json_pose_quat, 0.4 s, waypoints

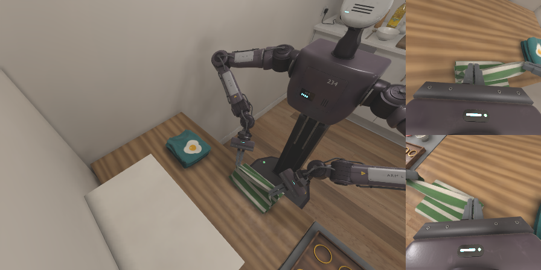R 470 -100 915, 64 37 -67, 49 -87 -1, 2. L 476 102 915, 63 -38 -67, -23 -92 31, 3. Base. Camera 931 190 1725, -42 -51 -75, -75 66 -3
{"right": {"position": [0.470, -0.100, 0.915], "rotation": [0.107, -0.884, -0.233, -0.390], "gripper": 0.002}, "left": {"position": [0.476, 0.102, 0.915], "rotation": [0.188, 0.913, -0.052, 0.358], "gripper": 0.003}, "base": [0.000, 0.000, 0.000]}

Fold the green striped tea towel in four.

{"right": {"position": [0.473, -0.103, 0.915], "rotation": [0.104, -0.884, -0.232, -0.393], "gripper": 0.000}, "left": {"position": [0.478, 0.105, 0.916], "rotation": [0.187, 0.912, -0.053, 0.362], "gripper": 0.002}}
